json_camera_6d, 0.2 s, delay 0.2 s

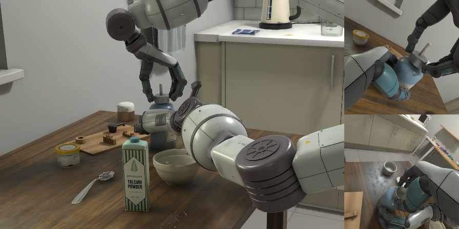R -32 -59 1676, 3 96 28, 97 -10 23, 47, tips 17 25 152, 35 92 154, 8 92 154. L -29 36 1701, 10 22 97, 99 -1 -11, 72, tips 22 -12 153, 30 -104 155, 6 -106 155. Base. Camera 585, -3 -96 -28
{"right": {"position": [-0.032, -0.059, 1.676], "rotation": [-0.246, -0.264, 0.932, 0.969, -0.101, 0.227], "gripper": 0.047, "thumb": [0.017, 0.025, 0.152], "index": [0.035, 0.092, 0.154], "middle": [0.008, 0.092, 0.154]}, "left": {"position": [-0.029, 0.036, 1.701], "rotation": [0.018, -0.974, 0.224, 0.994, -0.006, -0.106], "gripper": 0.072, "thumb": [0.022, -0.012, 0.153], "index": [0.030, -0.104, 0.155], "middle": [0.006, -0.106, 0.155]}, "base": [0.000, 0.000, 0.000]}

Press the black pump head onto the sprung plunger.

{"right": {"position": [-0.032, -0.078, 1.671], "rotation": [-0.246, -0.264, 0.933, 0.969, -0.101, 0.227], "gripper": 0.047, "thumb": [0.020, 0.025, 0.153], "index": [0.034, 0.091, 0.154], "middle": [0.009, 0.091, 0.154]}, "left": {"position": [-0.029, 0.036, 1.701], "rotation": [0.015, -0.975, 0.223, 0.994, -0.009, -0.106], "gripper": 0.057, "thumb": [0.024, -0.044, 0.149], "index": [0.028, -0.085, 0.153], "middle": [0.006, -0.094, 0.152]}, "base": [0.000, 0.000, 0.000]}
